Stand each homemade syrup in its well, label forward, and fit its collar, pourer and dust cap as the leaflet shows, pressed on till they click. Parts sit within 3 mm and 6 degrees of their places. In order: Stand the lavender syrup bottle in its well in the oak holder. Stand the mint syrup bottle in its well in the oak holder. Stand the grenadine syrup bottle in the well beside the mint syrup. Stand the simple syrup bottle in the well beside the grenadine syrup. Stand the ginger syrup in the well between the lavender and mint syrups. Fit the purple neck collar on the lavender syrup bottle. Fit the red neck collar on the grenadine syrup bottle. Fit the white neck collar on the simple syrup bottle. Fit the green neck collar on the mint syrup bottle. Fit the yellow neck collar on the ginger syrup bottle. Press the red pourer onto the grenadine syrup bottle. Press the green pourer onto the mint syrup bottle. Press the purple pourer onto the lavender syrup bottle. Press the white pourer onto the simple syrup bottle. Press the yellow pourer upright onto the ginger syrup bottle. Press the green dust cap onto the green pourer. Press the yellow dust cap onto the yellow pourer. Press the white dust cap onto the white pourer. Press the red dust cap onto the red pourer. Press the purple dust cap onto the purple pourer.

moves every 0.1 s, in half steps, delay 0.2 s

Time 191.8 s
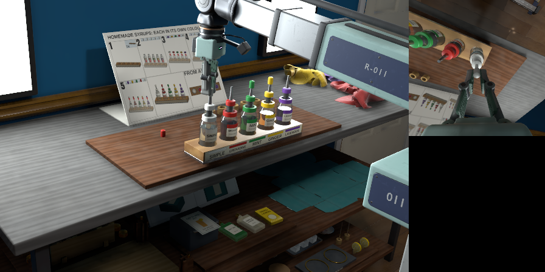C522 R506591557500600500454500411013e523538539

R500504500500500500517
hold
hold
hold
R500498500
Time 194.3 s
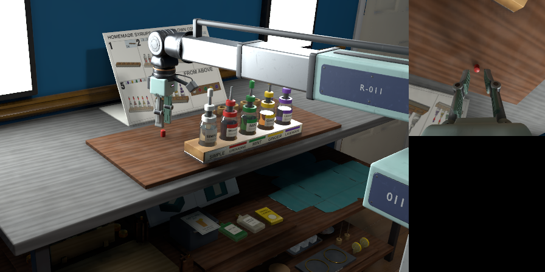C522 R475627585500600500455500410031e492568568

R500512500
R500524500
R500534500
R500534500
R500528500
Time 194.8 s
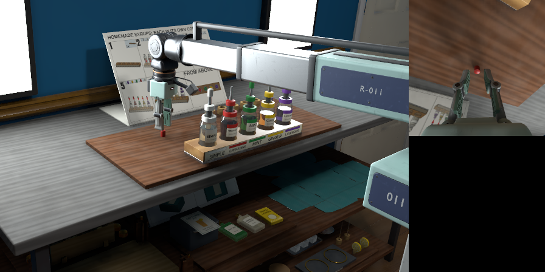C522 R475629585500600500455500410031e492570568

R500522500
R500514500
hold
hold
R500500500500500500470
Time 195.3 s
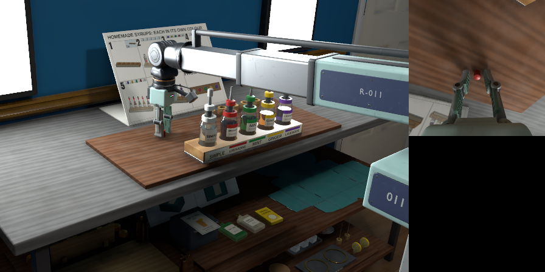C522 R475634585500600500455500410031e492575568

hold
hold
hold
hold
hold
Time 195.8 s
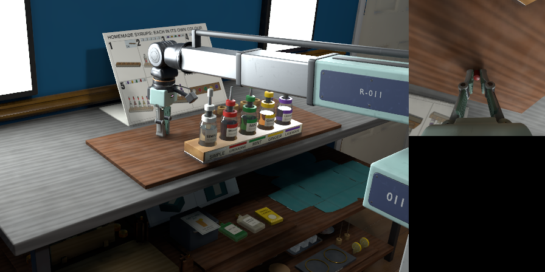C522 R475634585500600500455500410014e492575568

hold
R502490499
R505476497
R517456493
R530442488
R538446485
R536458486
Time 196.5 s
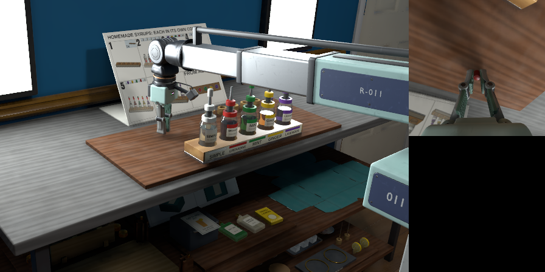C522 R476631585500600500455500410013e493572567

R525476491
hold
hold
hold
hold
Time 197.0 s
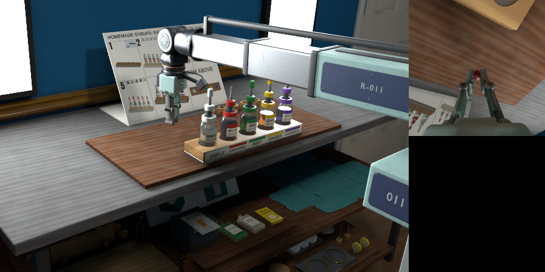C522 R482623583500600500455500410013e499565565

R506484499
R513464495
R536434486
R560408477
R585390467
R603382462
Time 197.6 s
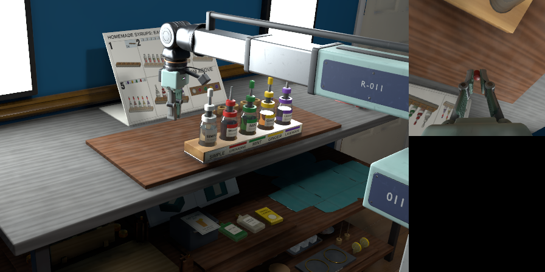C522 R484618582500600500456500410013e501561564

R614382458
R618386456
R618396456
R613408456
R595438464
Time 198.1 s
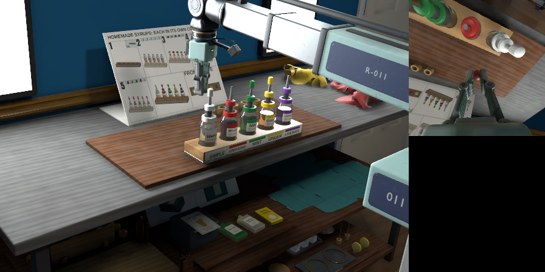C522 R504595575500600500455500410013e520541556

R574466472
R546494483
R525508491
R511510496
hold
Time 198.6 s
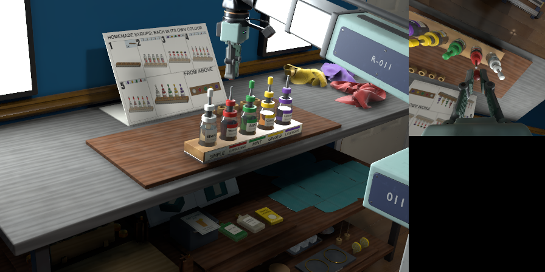C522 R522583568500600500455500410013e537531548

hold
hold
R493508504
R488516507
R488522507
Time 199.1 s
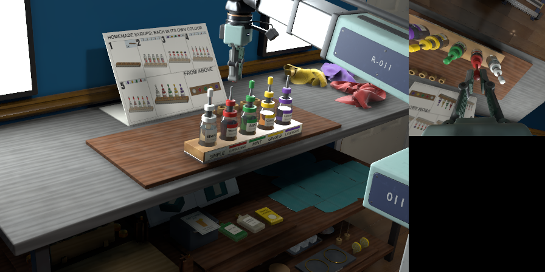C522 R524584567500600500456500410013e538532547

R491524505
R497526502
R500526500
R500526500
R500522500
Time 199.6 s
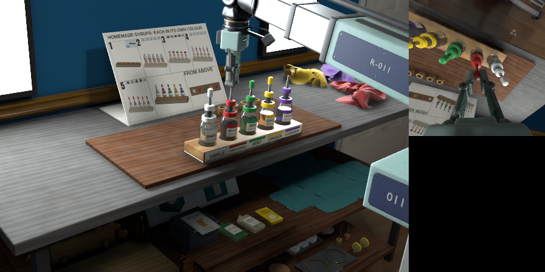C522 R522589568500600500455500410013e536536548

R500520500
R500518500
hold
hold
R500508500
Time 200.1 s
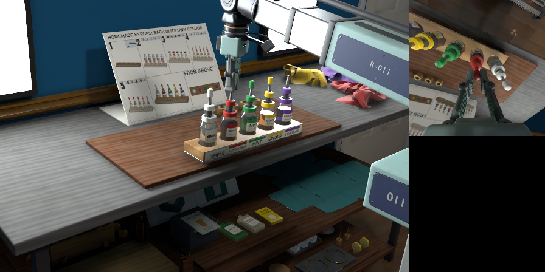C522 R522592568500600500455500410013e536538548

R500502500
R500498500
R500494500
hold
hold
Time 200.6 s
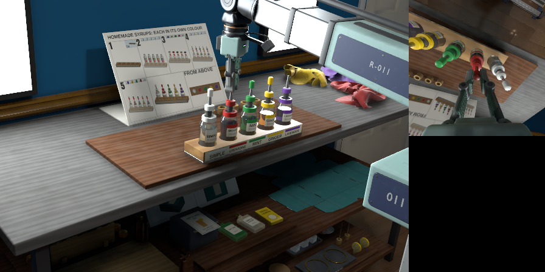C522 R522592568500600500455500410013e536538548

hold
hold
R500502500
R500504500500500500517
hold
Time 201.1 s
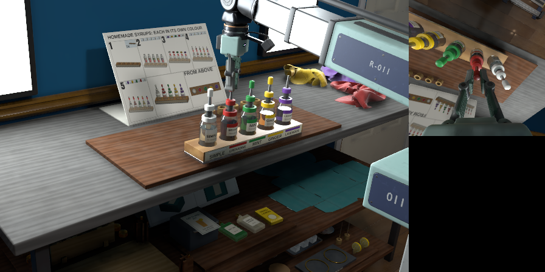C522 R522591568500600500455500410013e536538548

hold
hold
hold
hold
R500498500
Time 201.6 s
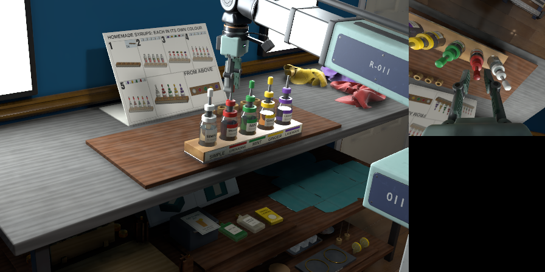C522 R522592568500600500455500410031e536538548

R500486500
R501468502
R505440513
R513422531500498500500
R528438565
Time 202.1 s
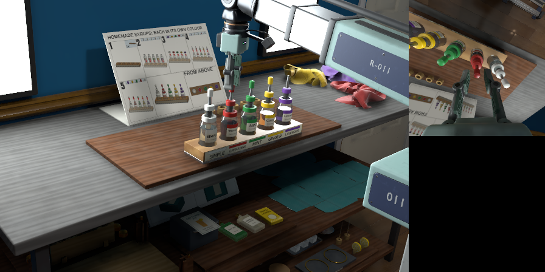C522 R522589568500600500456500410031e536537548

R540468597
R550512623500498500500
R554542635
R556560638
R558568637
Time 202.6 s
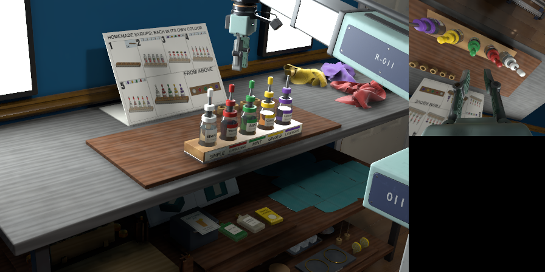C522 R529581584500600500457500410031e540528561

R559570639502498499500
R559570639
R556570638
R556570638
R556570638
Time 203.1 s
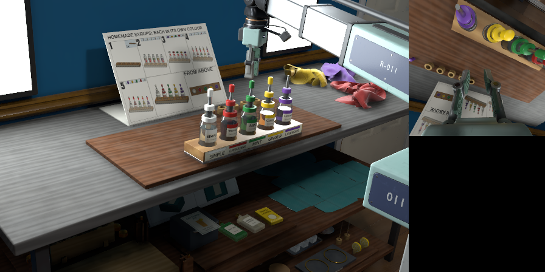C522 R540595613500600500458500409031e549539587

R559570639500498500500
R556570638
R556570638
R556570638502498499500
R558568637
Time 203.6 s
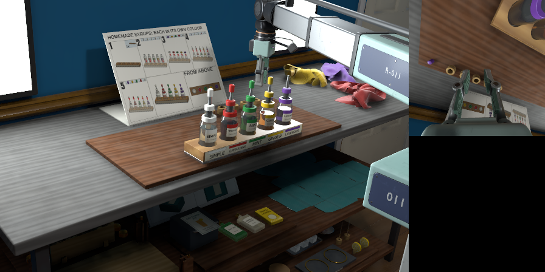C522 R552609641500600499458499409031e558552615

R555566632
R551562621
R540550597
R529536571
R519522545
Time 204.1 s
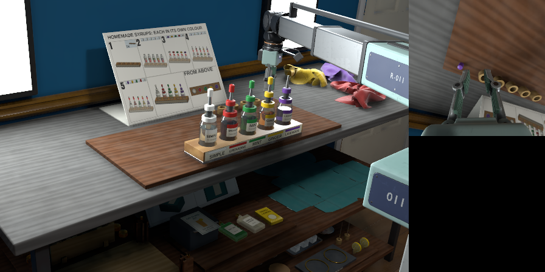C522 R563623667500600500459500409031e567564641

R511512528
R506508515
R504504507500498500500
hold
hold
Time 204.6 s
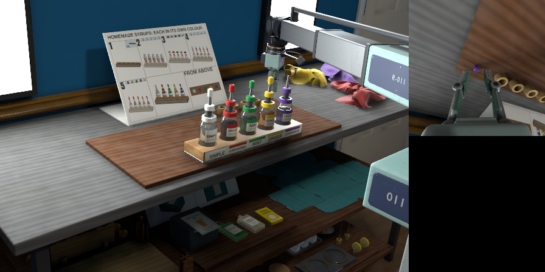C522 R566627676500600500459500409031e571568651

hold
R498512501
R497524499
R497534499
R500534500
R500530500
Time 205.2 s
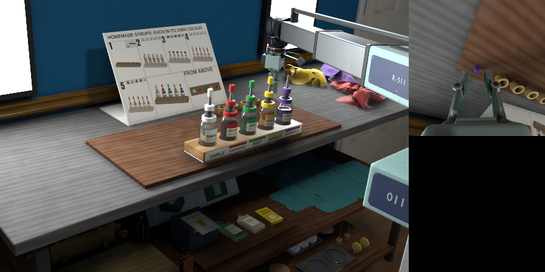C522 R566628676500600500460500408031e571570652

R500522500
R500514500
hold
hold
R500500500501500502470
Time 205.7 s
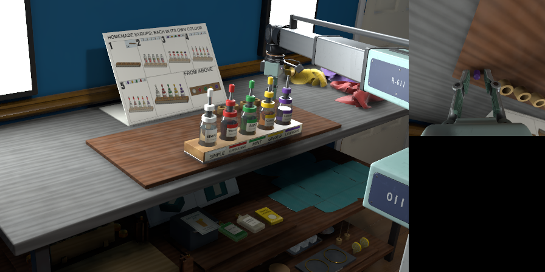C522 R566634676500600500460500408031e571575652

R500500500
hold
hold
hold
hold
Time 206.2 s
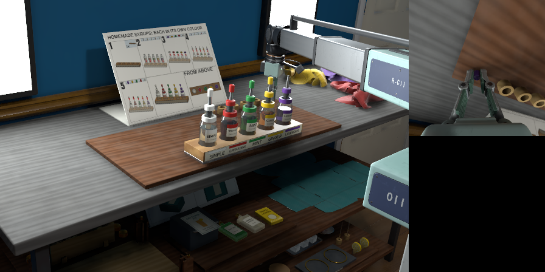C522 R566634676500600500460500408013e571575651

R500494500
R501482497
R500466488
R500446472
R500442463
R499450459
